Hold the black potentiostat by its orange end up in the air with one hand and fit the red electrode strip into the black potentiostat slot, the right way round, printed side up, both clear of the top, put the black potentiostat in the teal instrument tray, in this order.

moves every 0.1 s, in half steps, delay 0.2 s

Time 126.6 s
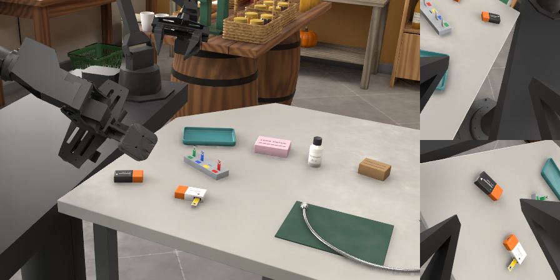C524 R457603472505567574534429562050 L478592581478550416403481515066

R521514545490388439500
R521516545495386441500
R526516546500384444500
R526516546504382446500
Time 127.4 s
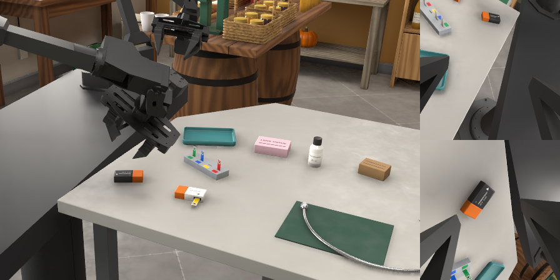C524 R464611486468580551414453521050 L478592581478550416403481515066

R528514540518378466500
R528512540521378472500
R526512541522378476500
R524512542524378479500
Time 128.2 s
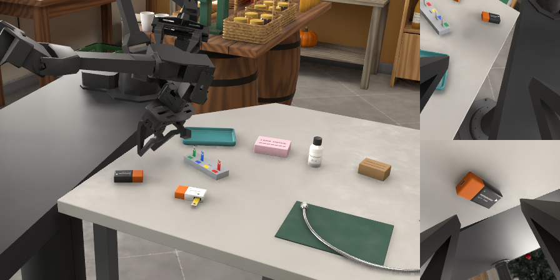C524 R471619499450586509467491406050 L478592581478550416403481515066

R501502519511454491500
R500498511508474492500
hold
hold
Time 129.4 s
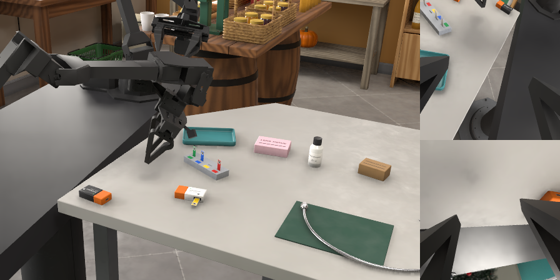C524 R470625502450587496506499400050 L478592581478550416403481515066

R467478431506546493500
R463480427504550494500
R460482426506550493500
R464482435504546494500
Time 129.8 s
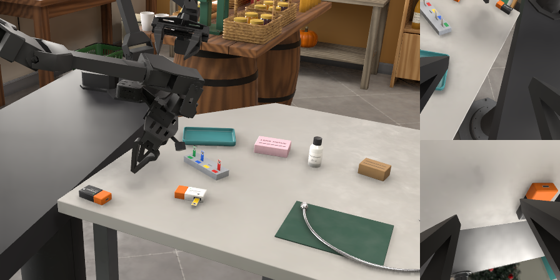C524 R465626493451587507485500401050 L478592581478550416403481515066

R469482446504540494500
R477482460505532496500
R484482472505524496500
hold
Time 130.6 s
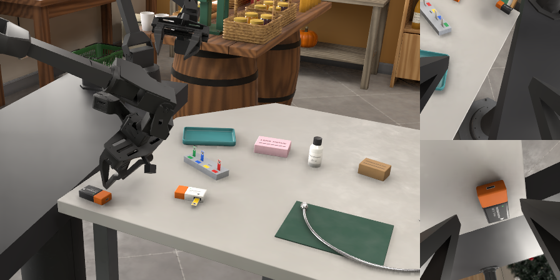C524 R457626479455586523454500411050 L478592581478550416403481515066

R490494506504504490500
R479508511506504489500
R472518516508504488500
R474522520
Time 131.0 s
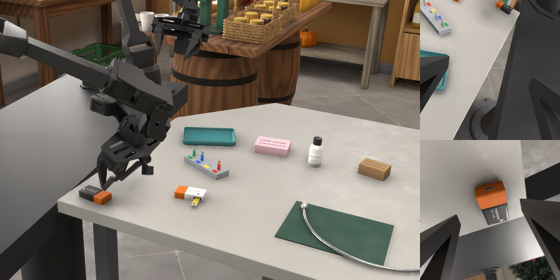C524 R456628479457587524452501412050 L478592581478550416403481515066

R478520520505502491500
R487514516
R493504514
R498496510
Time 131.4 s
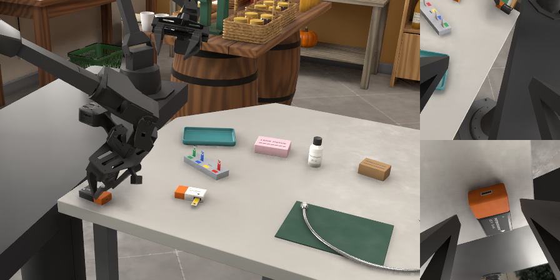C524 R451634481459587527451504413050 L478592581478550416403481515066

R500492506
hold
hold
R502488504503500497460 L504494490499504492460
R502488504503500497460 L508498482502512484460
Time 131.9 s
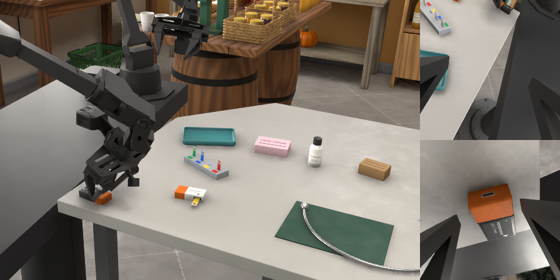C524 R451635482460587527451504413050 L478592581478550416403481515066

R502488504503500497465 L515504463505524470468
L522510448508534456500
L528516432510546442500
L532520422514554434500
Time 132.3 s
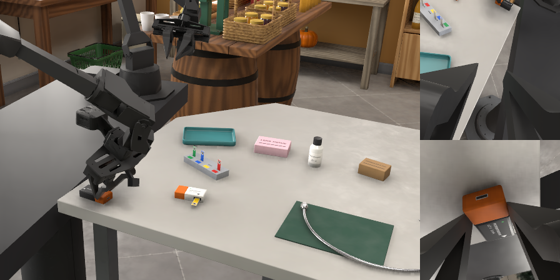C524 R450635482460587527451504413029 L479594579477553418403487520022

R503480503 L534520414514558429500
R503472503 L537520411513562427500
R504454505 L537520411512564426500
R509434507502504495500 L537522413512566426500
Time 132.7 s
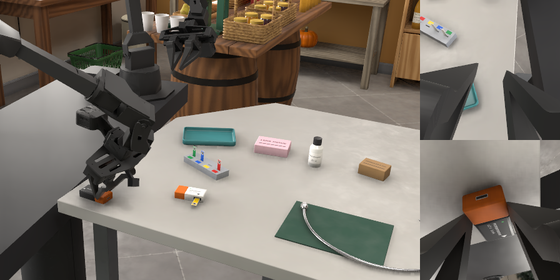C524 R450635482460587527451504413029 L483598568475567430413516547022

R515420511500514489500 L537520413510566426500
R521418513498526486500 L539520412510566426500
R526426520495544483500 L540518410509566429500
R534436525494560481500 L540516410509566429500
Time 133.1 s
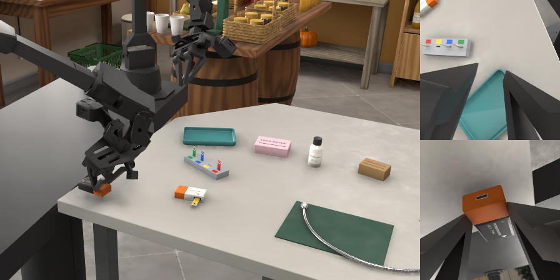C524 R450630482459587528448503414029 L489604554482582445449540576022

R542446532497574477500 L542516409510568431500
R544454534500582478500 L542518409512568430500
R542458534504586479500 L542516409512568430500
R542458534509588481500 L540514410512566430500
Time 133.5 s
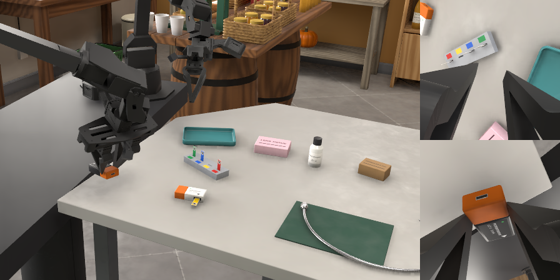C524 R455622485475591533424503435029 L495609541497590456499544590022

R542458534516588482500 L538512408511564433500
R544456532522586484500 L537514411510560435500
R544456532527586487500 L534514416507552445500
R542454532533584486500 L532510426505542455500
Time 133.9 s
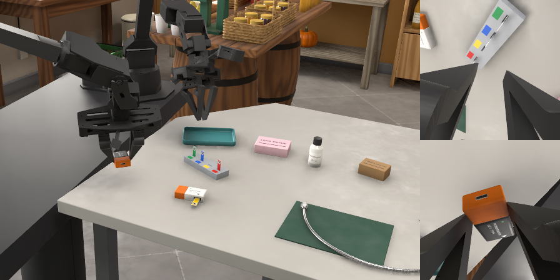C524 R461618490501592540402510481029 L502614527516591462548527584022

R540454533538582486500 L528506443500528468500
R538452534542580487500 L522500458496516480500
R535452531545572488500 L514492472
R530452526543560489500
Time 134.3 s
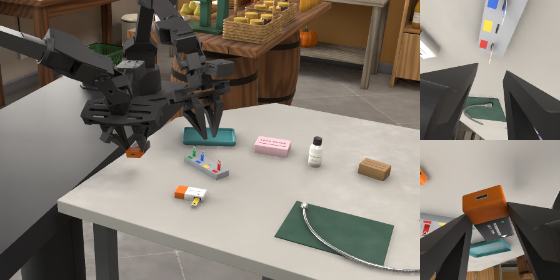C524 R468615495527585546406512532029 L506620516529588462573506568022

R526456520535546490500
R519462514527532491500
R512468508516518491500
R506472504510508492500
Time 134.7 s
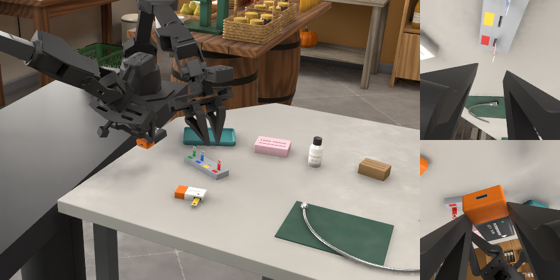C524 R473611499547573549426503567029 L508622514530587461575504566022

hold
hold
L508486488496500495500
L515496485496498495500
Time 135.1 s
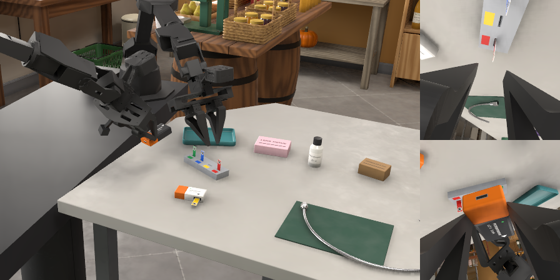C524 R474610500552570549431500573029 L508622514531587461575504566022

L522508480494496496500
L528516478494494496500
L529520477
L528516478
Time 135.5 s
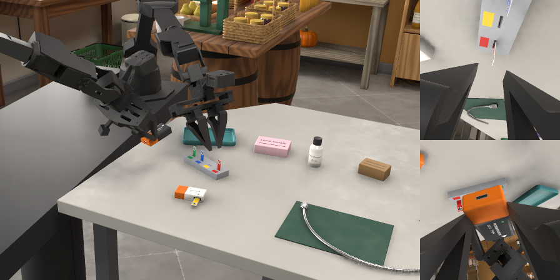C524 R474610500552570549431500573029 L509625512532586461574503567022

L522508480
R501474502 L516496482
L512488486
hold
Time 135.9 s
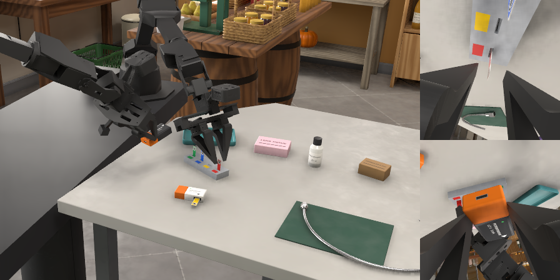C524 R474610500552570549431500573029 L512631510533586462573503568022

hold
hold
L508476492495500498478
hold
L508478492
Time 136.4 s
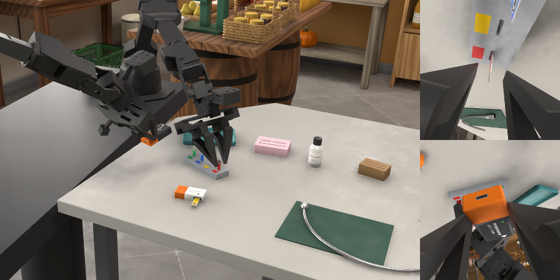C524 R474610500552570549431500573029 L512632509533586462573503568022

hold
hold
hold
hold
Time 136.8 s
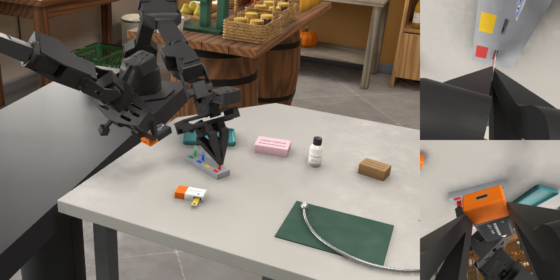C524 R474610500552570549431500573029 L512632509533586461573503568000

hold
hold
L506474493
L506470493
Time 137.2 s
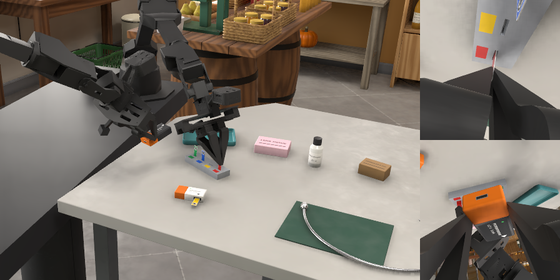C524 R474610500552570549431500573029 L512632509533586461573503568000

L503460492493500499500
L501450491
L501434491490500498500
L498414490
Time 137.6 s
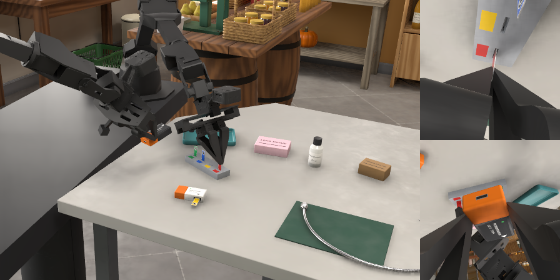C524 R474610500552570549431500573029 L512631509533586461573503568000

R506476508 L500394494489500500500
R511476515 L500374500490502502500
R521476530505498496500 L507366517490502513500
R533478543 L519370540493502525500
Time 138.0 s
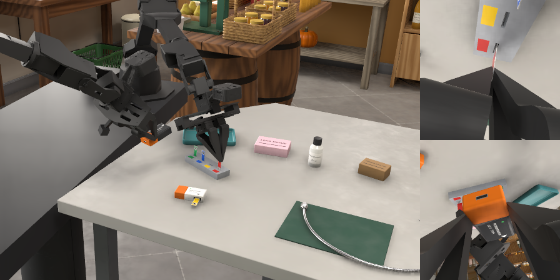C524 R474610500552570549431500573029 L512629509532587463573503569000

R542482558504496498500 L532386571494502542500
R548484569 L542402595493502557500
R550484574504496498500 L544414612486502566500
R553484575 L540428622477500570500
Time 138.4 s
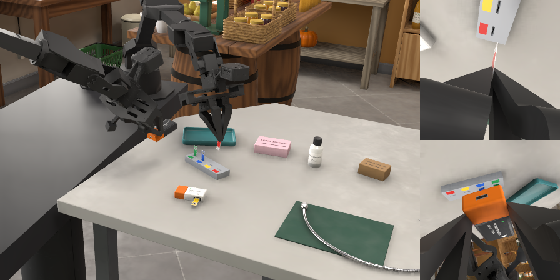C524 R478609505552569550431499572029 L512618515518591464574511566000

R555482575 L536432624464498569500
R556482576504498498500 L535430620453494565500
R556482576 L534430614442488559500
R558482578501498497500 L535432609435482551500
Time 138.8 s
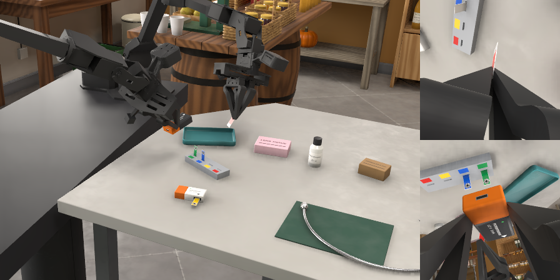C524 R486609516551569551430498572029 L519613534482589458564543564000

R558482576501500497500 L537436604430474540500
R558480576 L538438597429468532500
R557478574500502496500 L533440584431464522500
R556476572 L524444568439466515500
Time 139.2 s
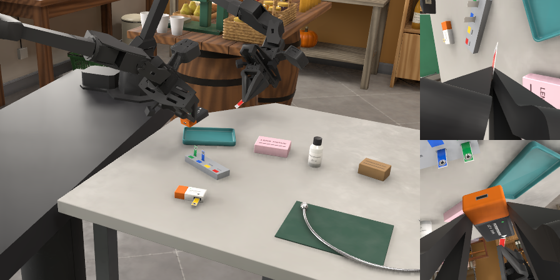C524 R494610528550570551430497572029 L525609553461562432540578548000

R554474573502502495500 L510448546450470506500
R552472572502502495500 L499450524464478502500
R548470569502504495500 L492454506475486497500
R543470562502504495500 L491458495
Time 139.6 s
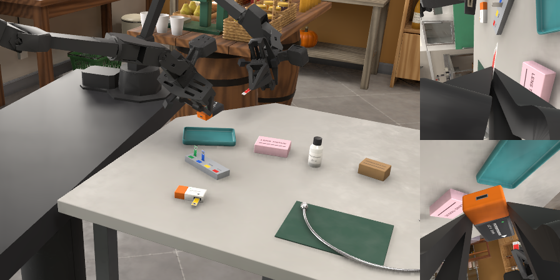C524 R503610539550571550431497573029 L530605565471532410523594526000

R533470549
R524470536504502494500 L495466493493498494500
R516470522
hold
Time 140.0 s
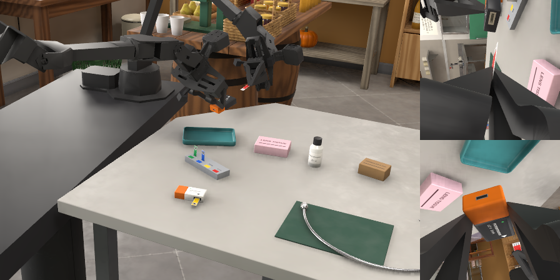C524 R509609548551571549433498574029 L529603566476524406520596519000

hold
hold
R504468505504500494500 L491478489492496497500
R503460503 L483488481490494502500
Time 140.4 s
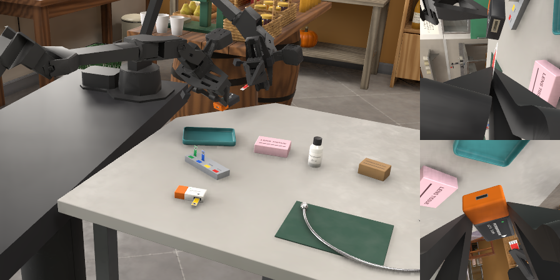C524 R511609551552570549433498575029 L529603566476523406520596519000

R503460503506500493500 L481490475490494502500
L481490475490494502500
L485488480492494501500
R502462504 L489488485492494501500
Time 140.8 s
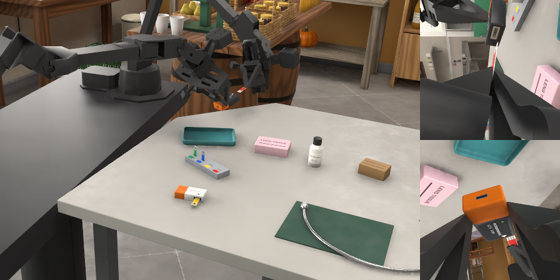C524 R511608550553570548433498575029 L527604563478520405517597516000

L493486488
L494486492496496500500
hold
hold
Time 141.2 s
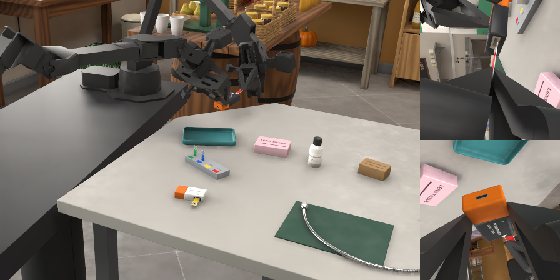C524 R511608551553570549433498575029 L525605561480517404515598514000

L498482496
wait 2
L502478499495498498500
L506476500496498500500
L507476501496498500500
L507476501496498500500
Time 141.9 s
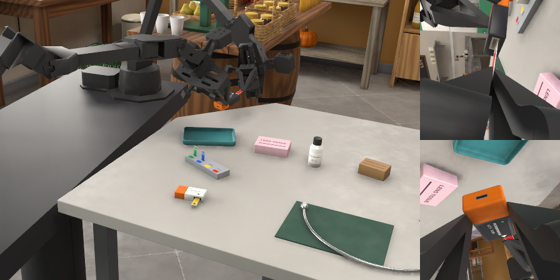C524 R511608551553570549433498575029 L525605561481517403514598514000

hold
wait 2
L500478496496500500500
L497480493
L495480489498500501500
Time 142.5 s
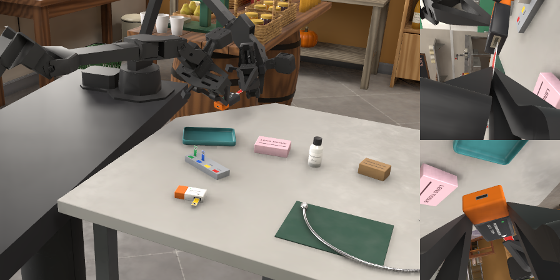C524 R511608551553570549433498575029 L526605561481516403512598514000

L493482488
L489484485497504499500
L484488483496508500500
L476492480496512502500
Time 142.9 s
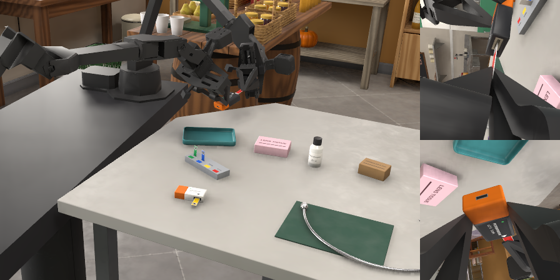C524 R511608551553570549433498575029 L525605560481516403510598515000

L470498474496518502500
L464502472496520502500
L462504470496520502500
L464502472
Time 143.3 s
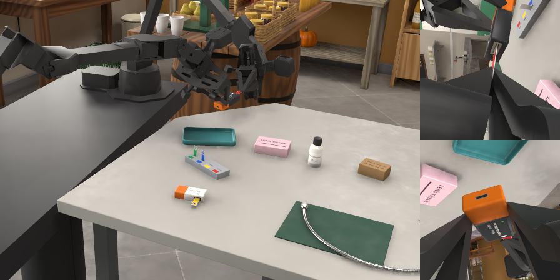C524 R511608551553570549433498575029 L524605559478515404508599514000

L468500474499514498500
hold
L467496477
L469494478
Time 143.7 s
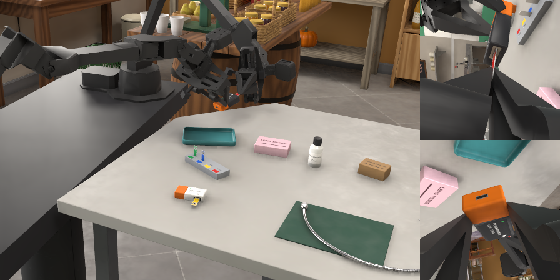C524 R511609550552570548433498575029 L523606558474514404507599512000

L484488487497506497500
L499480498496500495500
L507478501494498496500
L510478504
L510478504
hold
L500482500497500497500
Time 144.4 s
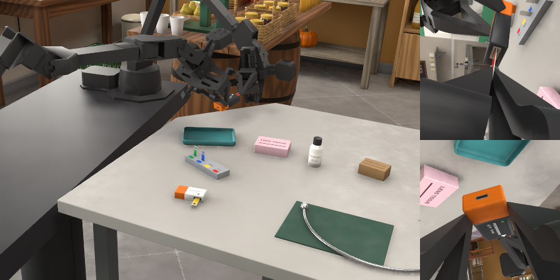C524 R511608550553570548433498575029 L524606558474514404507599512000

L491484495497502497500
L491484493
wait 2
L491484495497502497532
L494482496
L498482496
L502480499496500495500
L505480502
L511482506497500497500
L521482515
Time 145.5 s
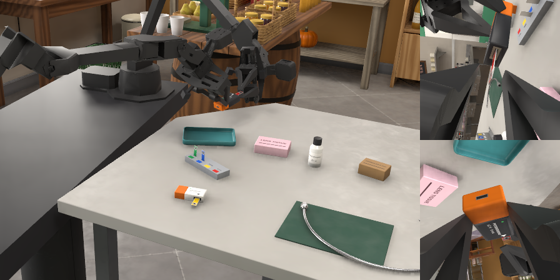C524 R511608551553570549433498575029 L524606558474514404507599512032

R502462504505500496500 L537480526
R496468506504504498500 L553478539
R489476509502508504500 L563476547
R475494517496516510500 L559474547
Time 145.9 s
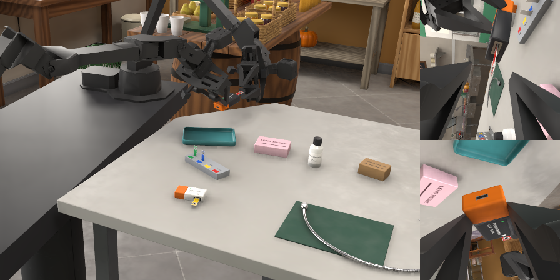C524 R511608551553570549433498575029 L525605560474513404507599512032

R461514527490524517500 L548476538
R448532532485534521500 L529478523499500498500
R443536535483540522500 L515482509
R448528532485540515500
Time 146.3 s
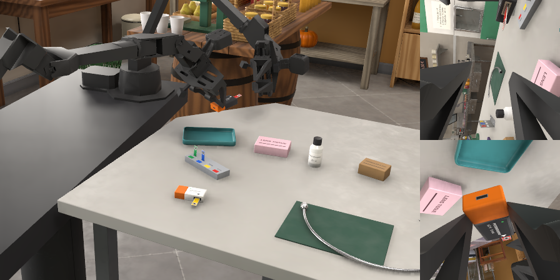C524 R508611551551575542441495581029 L534604568475513404507599512032

R459518526489536509500
R475502517494526502500
R489488509499518498500
R500480504502510495500
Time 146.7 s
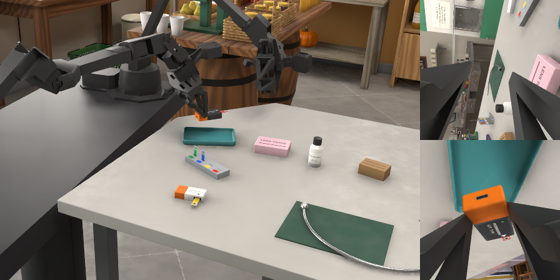C524 R499620556548585522462497592029 L535603569474514404506599513032

hold
hold
hold
R502484506
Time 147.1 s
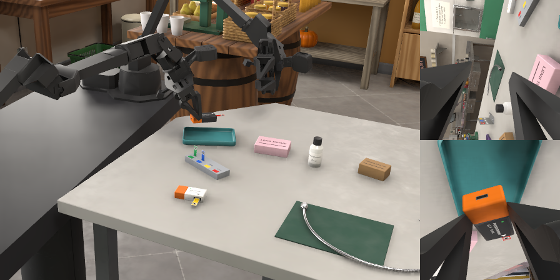C524 R497622557549585517469499595029 L535603569474514404506599513032

R501494508503496497500
R501510513503494497500
R497524514502492499500
R497532514502492499500
R496532512502492499500
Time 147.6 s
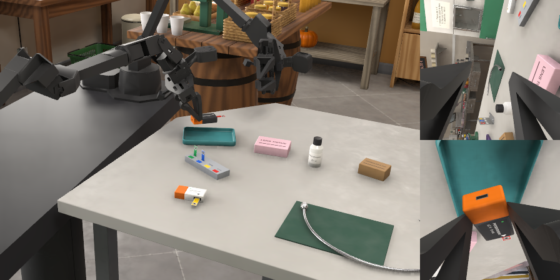C524 R497623557550585518468499595029 L535603569474514404506599513032

R498524510
R499516507
R500508506
R500502506
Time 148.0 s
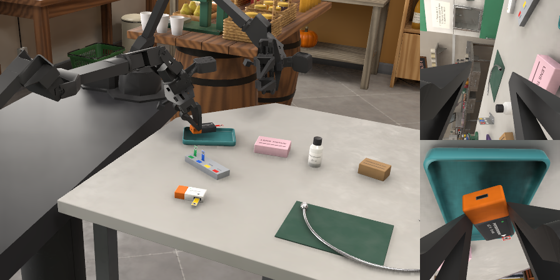C524 R497630559548586519465499594029 L535603569474514404506599513032

hold
hold
R502488504501498497500
hold
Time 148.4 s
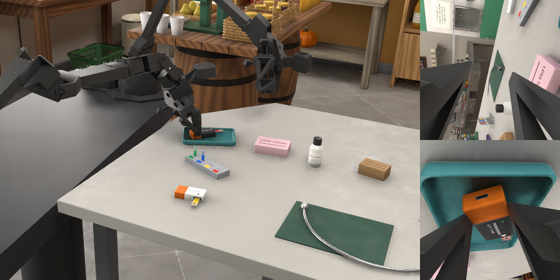C524 R497633559548586520464499593029 L535603569474514404506599513032

hold
R502478504503500497511
R502472506505500496500
R502460506507500495500
R502450506508500494500
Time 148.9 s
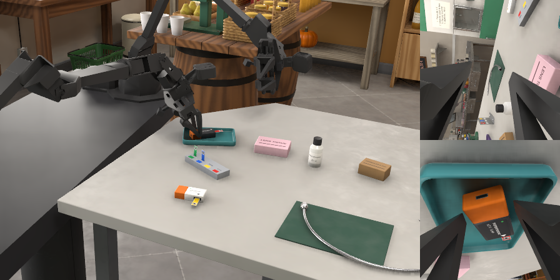C524 R497633559548586520464499593040 L535603569474514404506599513032

R502442506
R505430507
R505414507
R505396507
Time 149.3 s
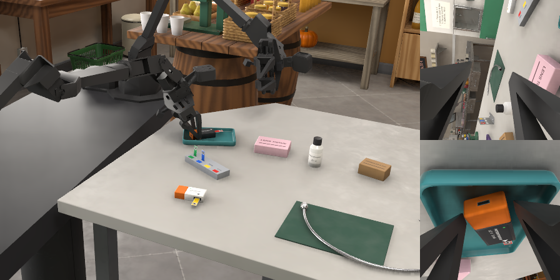C524 R496634559547586519464499593040 L535603569474514404506599513032

R502378504
R497364497
R488352486
R480350474
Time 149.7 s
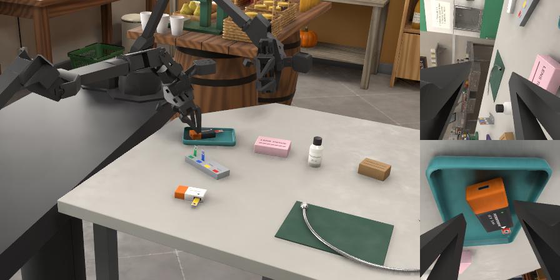C524 R496629558547586519464499593040 L535603569474514404506599513032

R473362461
R473378455
R479398461
R487414469
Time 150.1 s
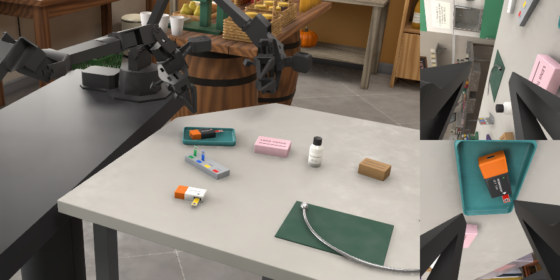C524 R492614554548586520464498593040 L535603569474514404506599513032

R493430479
hold
hold
hold
